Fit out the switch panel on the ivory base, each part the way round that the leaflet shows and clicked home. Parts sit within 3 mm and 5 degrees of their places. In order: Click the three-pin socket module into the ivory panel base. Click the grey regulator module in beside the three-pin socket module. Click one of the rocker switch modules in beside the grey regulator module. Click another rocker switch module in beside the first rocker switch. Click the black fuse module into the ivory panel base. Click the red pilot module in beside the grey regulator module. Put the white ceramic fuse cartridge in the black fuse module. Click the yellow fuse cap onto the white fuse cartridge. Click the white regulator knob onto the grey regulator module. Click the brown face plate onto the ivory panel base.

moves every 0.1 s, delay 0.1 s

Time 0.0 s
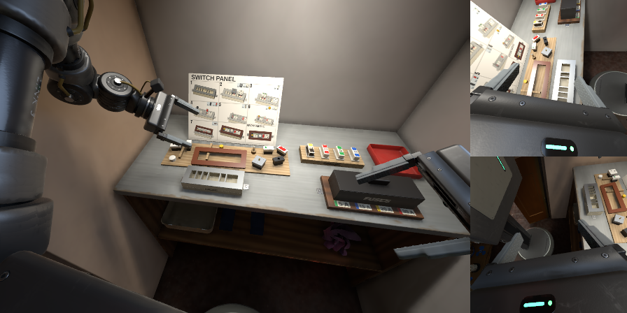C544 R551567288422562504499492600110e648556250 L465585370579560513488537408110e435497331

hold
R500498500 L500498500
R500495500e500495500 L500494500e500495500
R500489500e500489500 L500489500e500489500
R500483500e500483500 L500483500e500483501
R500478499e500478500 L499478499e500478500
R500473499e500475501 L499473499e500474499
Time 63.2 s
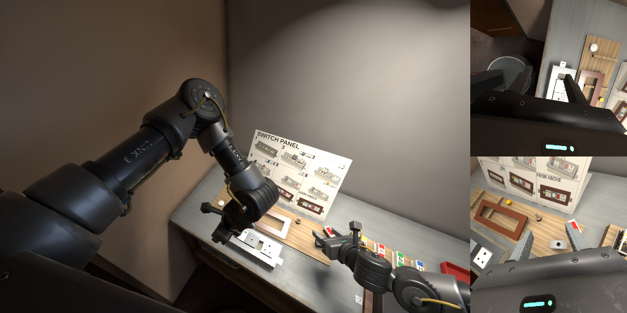C544 R580673324496565575600500505064e637594254 L479657319470594519551499586064e472551342

R506516497500513500500 L466495487
R503514499500508500500 L476498491
R501512500500504500500 L485499494
R501508500 L492500497
hold
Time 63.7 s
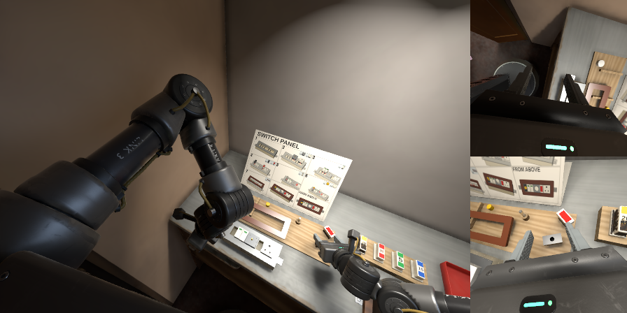C544 R582679323508566575599500489064e633601254 L466655314470594518550499586064e468551343

L499500499
hold
hold
hold
R499508500
R499517500500501499500
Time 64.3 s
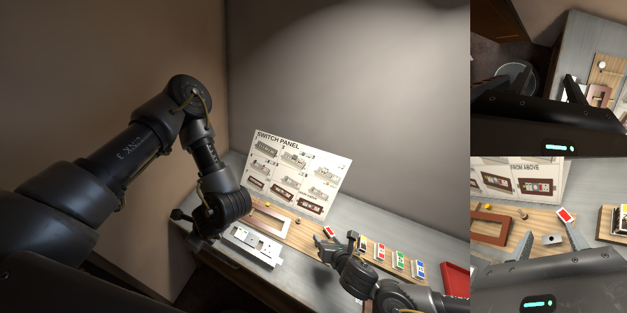C544 R582680323508566575599500489064e632602254 L465655314470594518550500586064e468551343

R500520499
R500516500500500500460
R500510499500500500460
R500505500500500500460
R500501500500500500460
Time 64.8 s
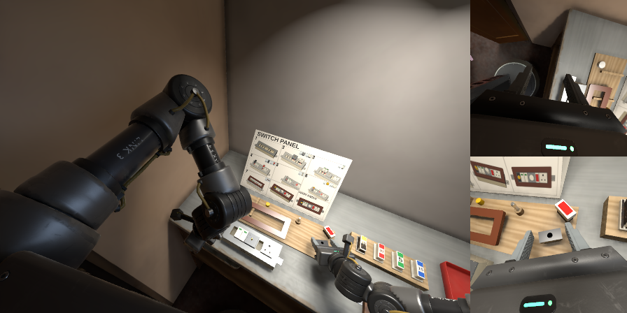C544 R582688323509566575599500488056e629606254 L465655314470594518550500586064e468551343

R500500500500500500460
R500500500500500500490
R500500500500500500490
R500500500500500500490
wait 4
R498489500500499500500
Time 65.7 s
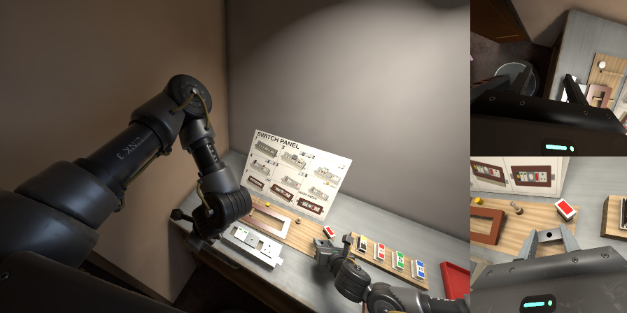C544 R582688323509566575599500488044e629606254 L465655314470594518550500586064e468551343

R494477501500497500500
R480469504500491500500e508483508
R464469506500485500500e503483515
R452473508500481500500e498486520
R446480508500479500500e493489523
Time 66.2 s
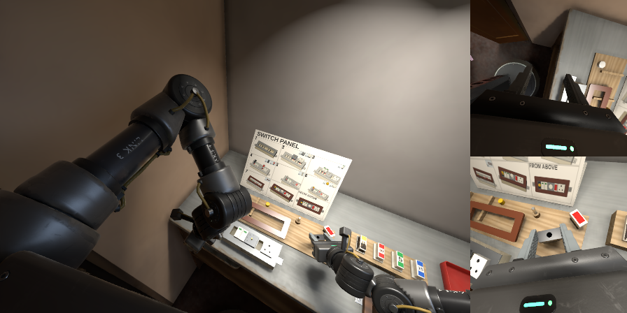C544 R572676325499565576600500502044e631600257 L465655314470594518550500586064e468551343

R443486508500478500500e489491526
R443489507500478501500e485491529
R443491507500478501500
R442493507500478500500
R442495507500478500500
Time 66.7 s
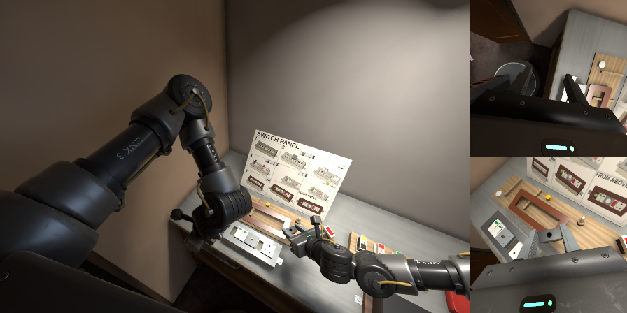C544 R545670329471565570593500538044e626596270 L465655314470594518550500586064e468551343

R442497506499478500500e472492533
R443498506499478500500e469491534
R444499506500478500500e466491533
R444501505500478500500
R444503505500478500500
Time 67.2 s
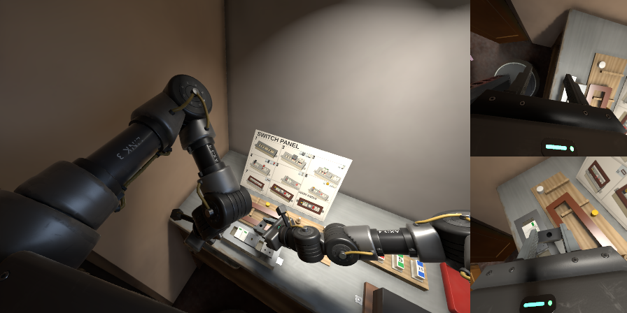C544 R514669332446565553570499572044e608592289 L465655314470594518550500586064e468551343

R447505505500481500500
R454507505500484500500
R467511503500489500500
R480515502500494500500
R492516500
